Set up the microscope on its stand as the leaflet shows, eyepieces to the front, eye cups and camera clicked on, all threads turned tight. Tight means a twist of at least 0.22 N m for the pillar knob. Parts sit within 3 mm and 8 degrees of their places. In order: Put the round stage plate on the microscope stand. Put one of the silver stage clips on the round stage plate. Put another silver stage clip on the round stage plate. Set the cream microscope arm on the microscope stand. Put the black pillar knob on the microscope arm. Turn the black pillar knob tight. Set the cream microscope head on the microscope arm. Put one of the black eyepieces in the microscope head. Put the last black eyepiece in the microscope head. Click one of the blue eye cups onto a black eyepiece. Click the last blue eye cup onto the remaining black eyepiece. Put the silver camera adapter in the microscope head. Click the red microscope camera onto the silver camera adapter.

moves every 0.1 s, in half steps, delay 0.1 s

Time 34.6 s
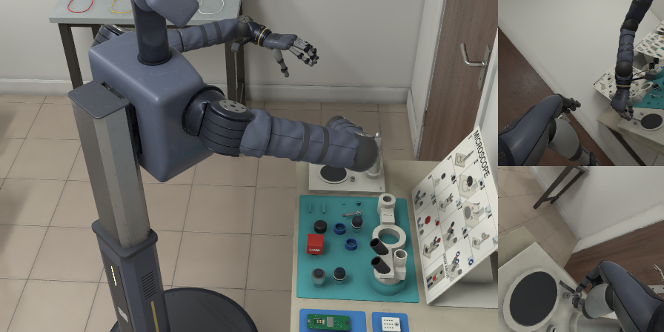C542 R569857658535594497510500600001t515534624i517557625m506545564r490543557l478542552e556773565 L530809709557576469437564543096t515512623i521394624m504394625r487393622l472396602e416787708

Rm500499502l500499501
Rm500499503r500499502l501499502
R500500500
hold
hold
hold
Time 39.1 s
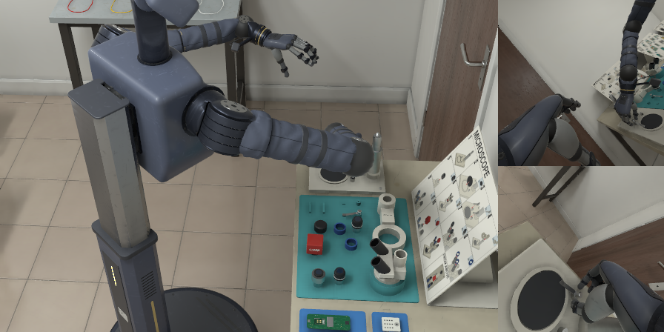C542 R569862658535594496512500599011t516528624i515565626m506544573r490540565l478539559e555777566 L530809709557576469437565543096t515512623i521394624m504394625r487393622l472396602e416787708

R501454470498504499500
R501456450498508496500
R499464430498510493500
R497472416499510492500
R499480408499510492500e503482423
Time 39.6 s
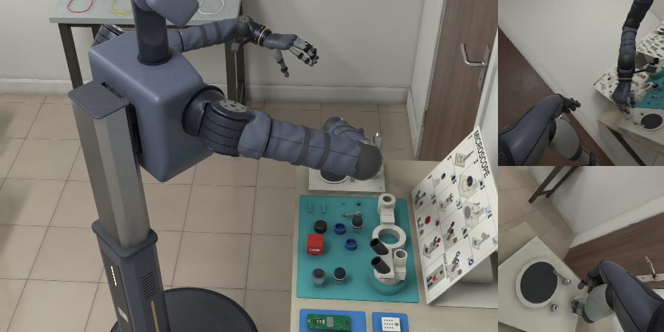C542 R569851648537593493517500599011t516528624i515565626m506543574r490540566l478539559e558772555 L530809709557576469437565543096t515512623i521394624m504394625r487393622l472396602e416787708

R501488406496510492500
R501492406496512492500
R499500408496512492500
R498506412497510490500
R500514423498508493500
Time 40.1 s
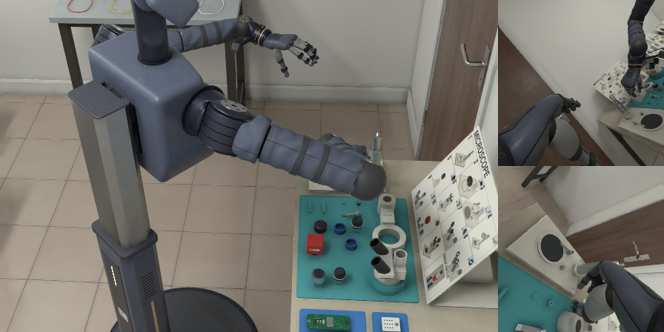C542 R569848621544589487527500596011t516528624i515565626m506543574r490540566l478539559e555768531 L530809709557576469437565543096t515512623i521394624m504394625r487393622l472396602e416787708

R500522436498506496500
R499530456498504496500
R499534476500504497500
R500524490
hold
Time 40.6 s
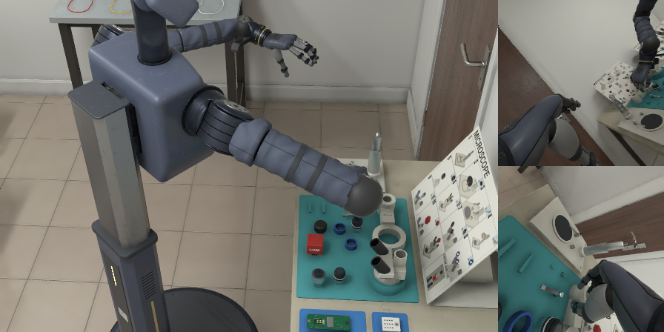C542 R568854608547587484532500595011t516528624i515565626m506543574r490540566l478539559e552770524 L530809709557576469437565543096t515512623i521394624m504394625r487393622l472396602e416787708

hold
hold
R500500500
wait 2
R500516500498502499500
R502532501
R502540501e501518518
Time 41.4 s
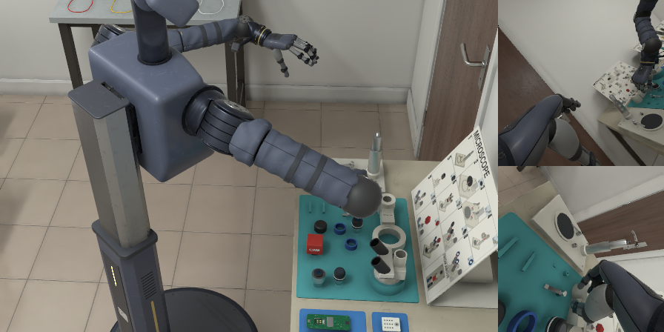C542 R568857608547587483533500594011t516528624i515565626m506543574r490540566l478539559e552772526 L530809709557576469437565543096t515512623i521394624m504394625r487393622l472396602e416787708

R501538498e499516514
R500530500e498514512
R498524499
hold
R500504500
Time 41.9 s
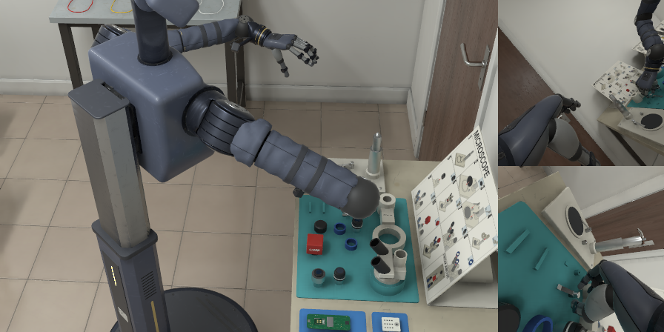C542 R569865608547587483533501594011t516528624i515565626m506543574r490540566l478539559e552775529 L530809709557576469437564543096t515512623i521394624m504394625r487393622l472396602e416787708

hold
R500500500
Rt499503501i500496500
Ri500495500
Rt500504500i501494500
Rt500506500i501494500
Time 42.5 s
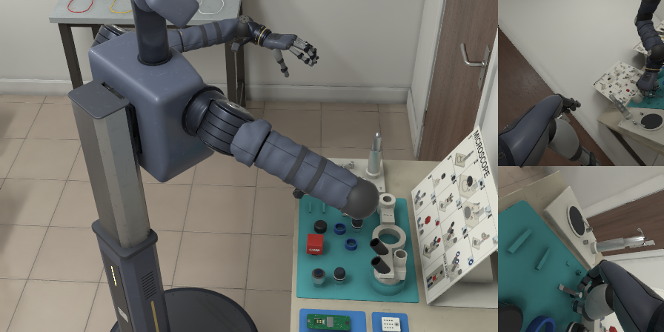C542 R569866608547587483533500594008t515530625i515562626m506543574r490540566l478539559e552775529 L530809709557576469437565543096t515512623i521394624m504394625r487393622l472396602e416787708

Rt500506500i501494500
Rt500505500i500494500
Rt500503499i500496499
Rt501507497i501492497m500500499r500500498l501500499
Rt501511496i502488495m500500497r500500497l501500497
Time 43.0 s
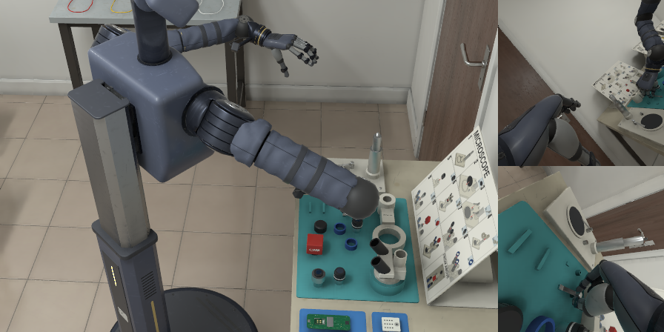C542 R569865608547587483533500594001t515534625i516558626m506543574r490540566l478539559e552775529 L530809709557576469437565543096t515512623i521394624m504394625r487393622l472396602e416787708

Rt501512496i502488495r500500497
Rm500500497r500500497l501500497
Rm500500497r500500497
Rm500500497r500500497l500500498
Rm500500497r500500497l500500498
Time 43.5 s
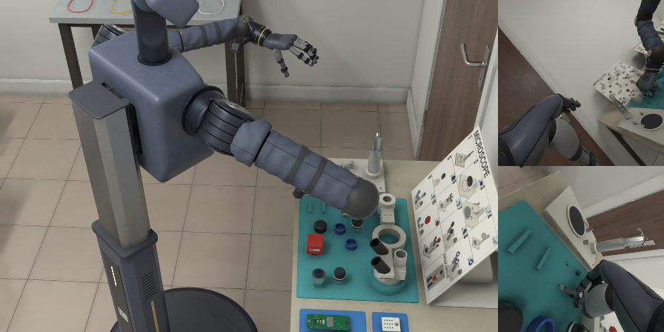C542 R569866608547587483533500594000t515535624i516557625m507544568r490540560l479540555e552775529 L530809709557576469437565543096t515512623i521394624m504394625r487393622l472396602e416787708

hold
R500496500m500500497r500501497l500501498
R498478499
R499458502m500500497l500501498
R499448514
R499448527m500501498r499501499l500501499
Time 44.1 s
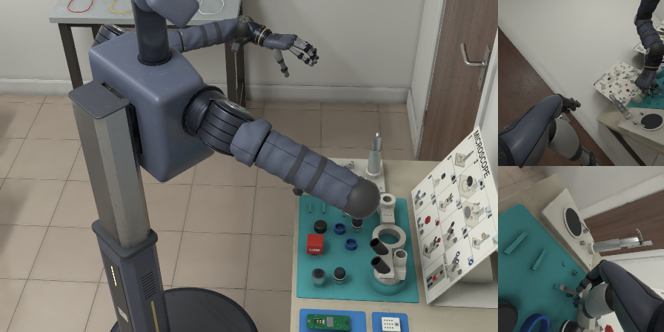C542 R569861608547587483533500594000t515535624i516557625m507544565r490541557l479541552e552773527 L530809709557576469437565543096t515512623i521394624m504394625r487393622l472396602e416787708

R499454550
R497462572e516498554
R496472586r500502499e517504572
R496482589498500499500
R496494589
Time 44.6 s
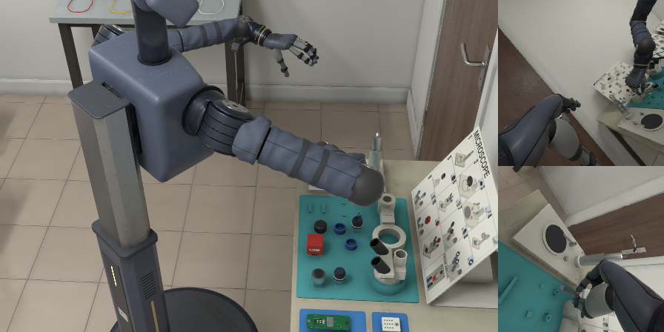C542 R568850622547587483533500594001t515535624i516557625m507545563r490542556l478542551e556772537 L530809709557576469437564543096t515512623i521394624m504394625r487393622l472396602e416787708

R497506582
R496520566
R497530549
R497534526
R500532510
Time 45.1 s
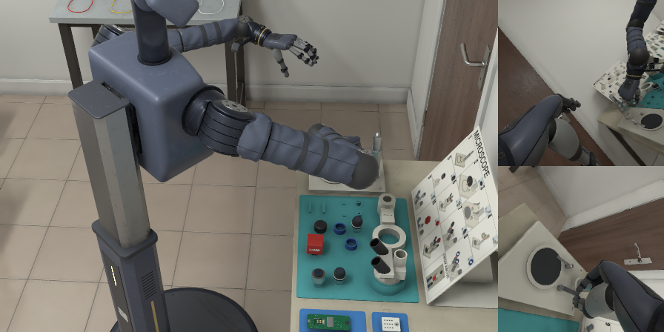C542 R568853642547586482533501594001t515535624i516557625m507545563r490543556l478542551e555778555 L530809709557576469437564543096t515512623i521394624m504394625r487393622l472396602e416787708

R500520500
hold
hold
hold
hold
hold
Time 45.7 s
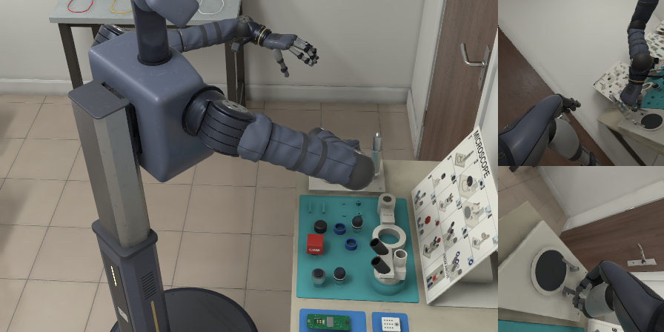C542 R568858643548586483533501594001t515535624i516557625m507545563r490543556l478542551e554780557 L530809709557576469437565543096t515512623i521394624m504394625r487393622l472396602e416787708

hold
R500502500
R500506500
R500508500
R498508499501502498500e499500504
R497506500
R499506502
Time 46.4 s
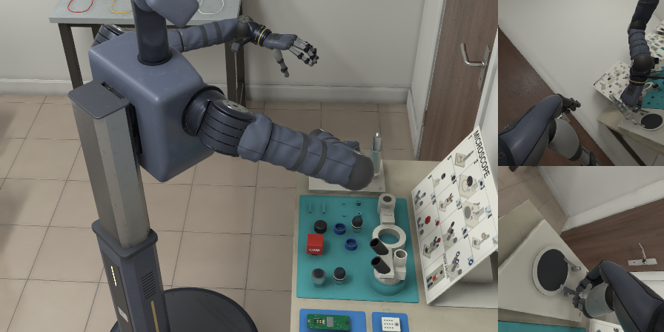C542 R568859643548586483533500594001t515535624i516557625m507545563r490543556l478542551e554781557 L530809709557576469437565543096t515512623i521394624m504394625r487393622l472396602e416787708

R500510500
R501510498
R501510498
R500510500
R500508500
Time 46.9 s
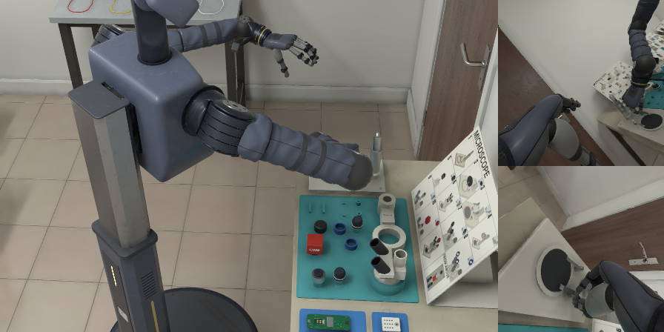C542 R568862643548586483534500594001t515535624i516557625m507545563r490543556l478542551e553782558 L530809709557576469437565543096t515512623i521394624m504394625r487393622l472396602e416787708

R500506500
R500506500
R500508500
hold
R500500500
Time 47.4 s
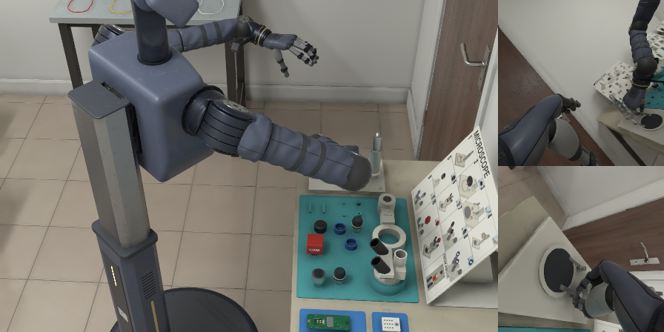C542 R568863643548586483534500594001t514535624i516557625m507545563r490543556l478542551e552783559 L529809709557576469437565543096t515512623i521394624m504394625r487393622l472396602e416787708

hold
Rt503511496
hold
hold
hold
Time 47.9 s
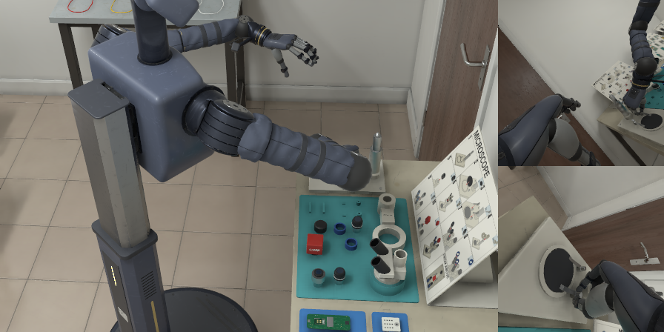C542 R568863643548586483534500594001t515535624i516557625m507545563r490543556l478542551e553783559 L530809709557576469437565543096t515512623i521394624m504394625r487393622l472396602e416787708

R498500499t501509498i501491497
Rt501503499i501497499
Rt500499500i500501500
Rt500498500i500502500
Rt500497500i499503500
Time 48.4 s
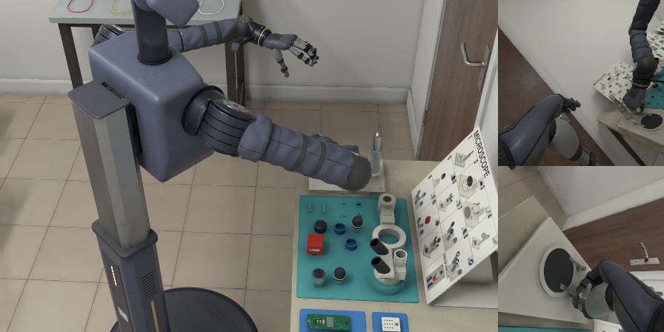C542 R568863643548586483534500594002t515534624i516558626m507545563r490543556l478542551e553783559 L530809709557576469437565543096t515512623i521394624m504394625r487393622l472396602e416787708

Rt500496500i499504500
Rt500496500i499506500m500501503r500499502l500500502
Rm500500505r500498506l500499503
Rm500497506r500499505l501497504
Rm499499506r500499503l501498505
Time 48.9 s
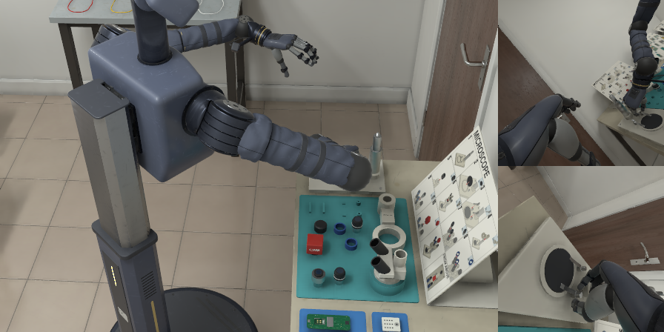C542 R568863643548586483534500594011t515529624i515565626m507545567r490541560l478541554e553783559 L530809709557576469437565543096t515512623i521394624m504394625r487393622l472396602e416787708

Rm499501504r500498503l500500503
Rm500501503r500498503l500500503
Rm500500502r500499503
hold
R500496500m500500502r500501501l501500501
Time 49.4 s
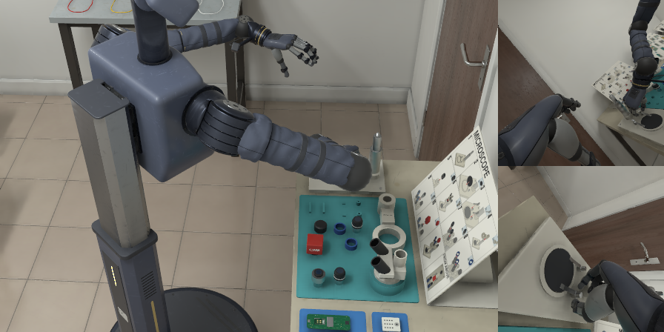C542 R568863643548586483534500594011t515529624i515566626m506544573r490539564l478539558e553783559 L530809709557576469437565543096t515512623i521394624m504394625r487393622l472396602e416787708

R500478500r500501501
R501454498m500500501r500501501
R502430494499498502500
R504416488499494502500
R509412476498484503500e526436454
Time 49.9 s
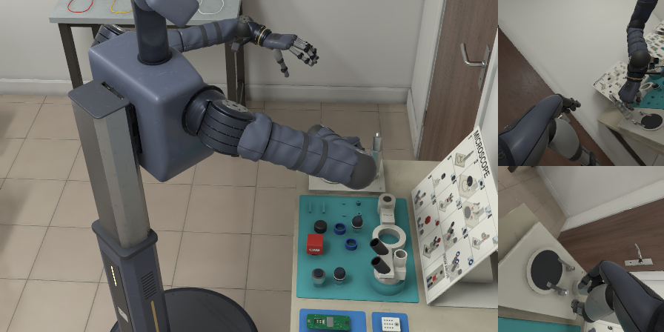C542 R568852642548586483532500595011t515529624i515566626m506544574r490540566l479539559e555779556 L530809709557576469437565543096t515512623i521394624m504394625r487393622l472396602e416787708

R514418463495478503500
R517434452495472503500
R519452447493470505500
R518464448492470504500
R517470452493472502500
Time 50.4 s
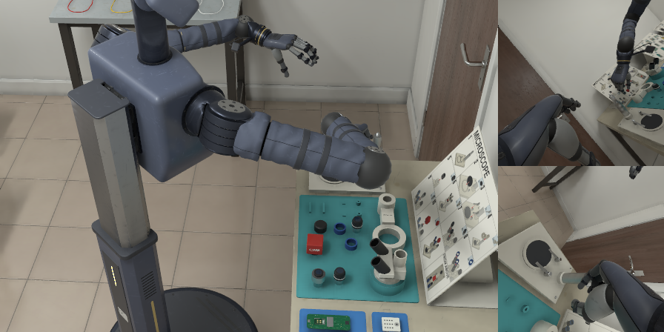C542 R572833630548587491507506600011t515529624i515566626m506544574r490540566l479539559e559760536 L530809709557576469437565543096t515512623i521394624m504394625r487393622l472396602e416787708

R515476461495476503500
R513480467496480505500
R508488481498488503500
hold
hold
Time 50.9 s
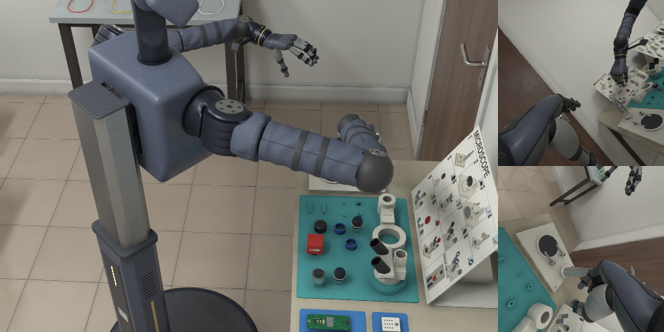C542 R575829623548588496492509599011t515529624i515566626m506544574r490540566l479539559e557754528 L530809709557576469437565543096t515512623i521394624m504394625r487393622l472396602e416787708

R502500501500500500500
R500500500
Rt500499500
Rt500496501i500505501m500500503
Rt500485502i501516502m499502518
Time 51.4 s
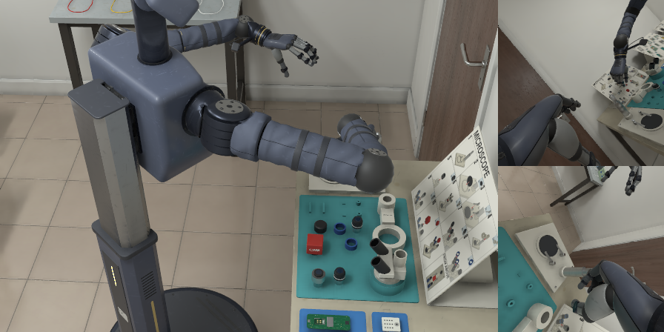C542 R575829623548588496492509599012t515528624i515567626m506544575r490540566l479539559e557754528 L530809709557576469437565543096t515512623i521394624m504394625r487393622l472396602e416787708

Rt500471502i504529501m498522541
Rt500466498i507531498m497552545
Rt500474496i506523496m500554530
Ri505511497m502537508
Rm502518500
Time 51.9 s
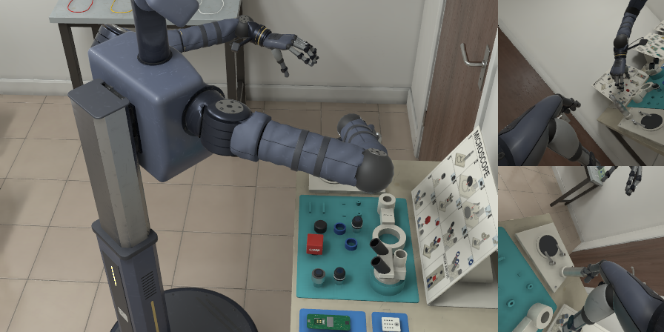C542 R575829623548588496492509599096t515489623i522605624m505598626r490540566l479539559e557754528 L530809709557576469437565543096t515512623i521394624m504394625r487393622l472396602e416787708

hold
hold
hold
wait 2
R505500484497488500500t500505501i500497501m501498500
R511502470496478502500t500515502i500486501m501490500
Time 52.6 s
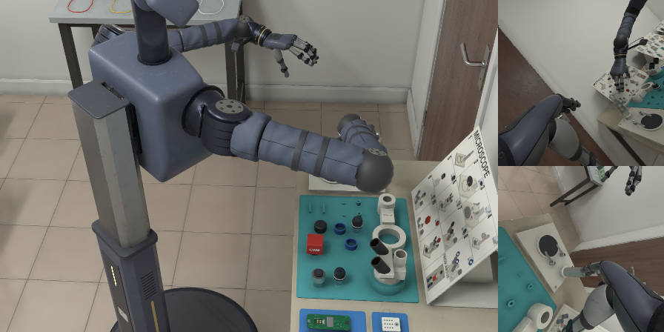C542 R575829623548588496491509599096t515488623i524606624m506606625r490540566l479539559e557753527 L530809709557576469437565543096t515512623i521394624m504394625r487393622l472396602e416787708

R514504460495470503500t500516501i500484501m500488500
R512508459492464504500t500513500i500488500m500488500
R514512460492464504500t500511500i500488500m500488500
R514512463492464504500i500490500m500488500
R513514464491464505500t500507500i500495500m500489500
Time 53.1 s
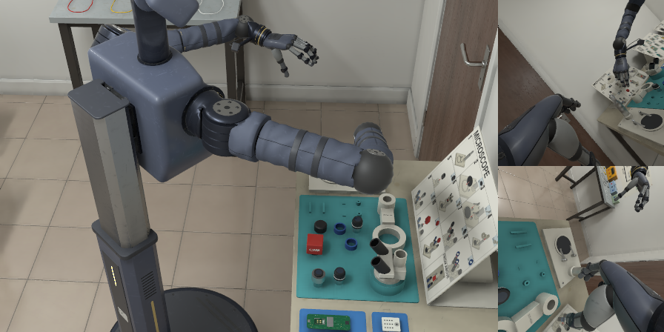C542 R578831614545589503466514593066t515507624i524587625m506590625r490540566l479539559e555748521 L530809709557576469437565543096t515512623i521394624m504394625r487393622l472396602e416787708

R510514467492462507500i500497500m500495500
R509518469493462505500t500501500m500500499
R511518470493462505500t501505500i500495500m500498500r500500499l500500499
R510518472492462504500t500501500i500499500m500499500r500500501l500500501e502508507
R508518473492462504500t500505500i500498500m500496500r500500499l500500499e504508511
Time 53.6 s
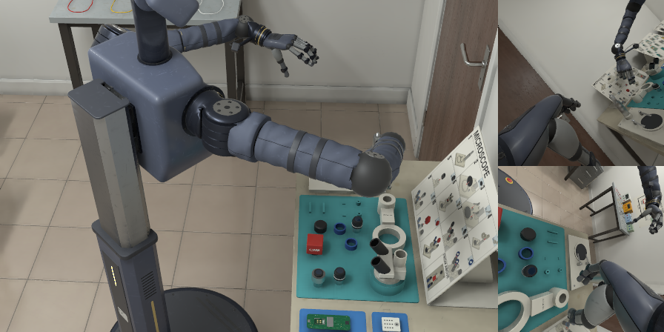C542 R581836605538592512434518573049t515515624i524578625m506581625r490540565l479539559e555749520 L530809709557576469437565543096t515512623i521394624m504394625r487393622l472396602e416787708

R508522473492462504500t500499500i500502500m500499500r500500501l500500501e508508519
R511524473492462504500
R511524476492462504500
R511526476492464504500
R510530477492464504500
